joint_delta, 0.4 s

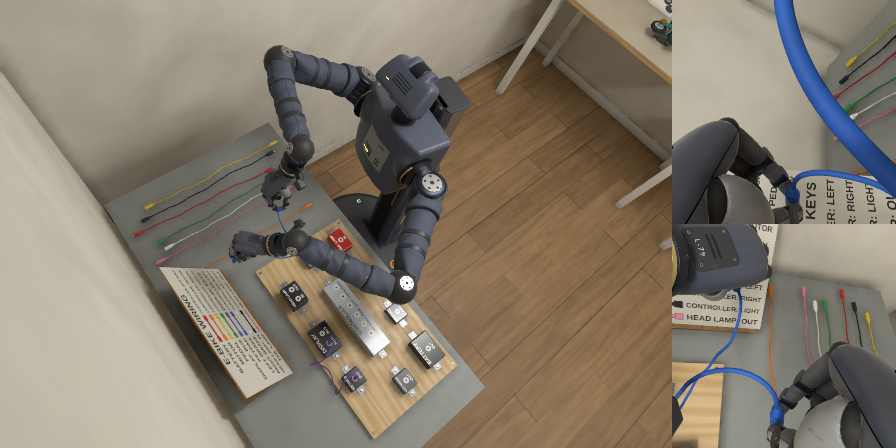R joints 121 9 -97 92 95 -80 104, 494 85 263, -16 28 -95, 94 -26 -24, 0, tips 14 39 123, 17 60 127, 6 45 63, -10 42 56, -20 38 54. L joints 90 48 -79 96 71 -45 -8, 667 162 216, 50 5 -86, -53 81 -26, 0, tips 14 -36 124, 16 -57 126, 7 -45 63, -10 -42 56, -20 -38 54. Torso joints 641. Base. Camera 758 652 1448, -29 -34 -89, -89 44 12

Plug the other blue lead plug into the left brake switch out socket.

R455416522335473549385501t504524489i503476490m500500500r500500500l501500501 L514627558536647428509499t504474489i506528486m500500500r499500500l501500500 B500500500
